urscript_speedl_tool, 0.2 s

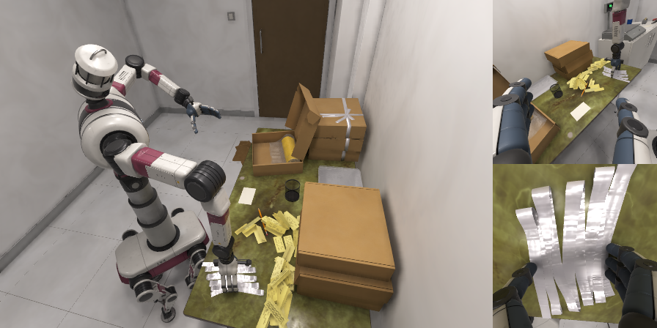R -161 1064 531, 0 100 -3, 1 -3 -100, 107, tips 0 -69 142, 23 55 145, 0 55 145, -23 56 145. L -268 660 1163, 62 34 -71, -78 28 -55, 126, tips 0 76 145, 23 -74 147, 0 -74 147, -23 -74 147. Camera 1078, -6 64 77, 100 9 0

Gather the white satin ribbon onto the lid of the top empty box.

speedl(in_tool([0.000, 0.000, 0.000, 0.00, 0.00, 0.00]), a=5) # right
rq_move(72) # right
set_thumb([0.000, 0.006, -0.001]) # right
set_index([0.000, 0.052, -0.003]) # right
set_middle([0.000, 0.057, -0.003]) # right
set_ring([0.000, -0.006, -0.001]) # right
speedl(in_tool([0.000, 0.000, 0.000, 0.00, 0.00, 0.00]), a=5) # left
rq_move(0) # left
set_thumb([0.000, 0.000, 0.000]) # left
set_index([0.000, 0.000, 0.000]) # left
set_middle([0.000, 0.000, 0.000]) # left
set_ring([0.000, 0.000, 0.000]) # left
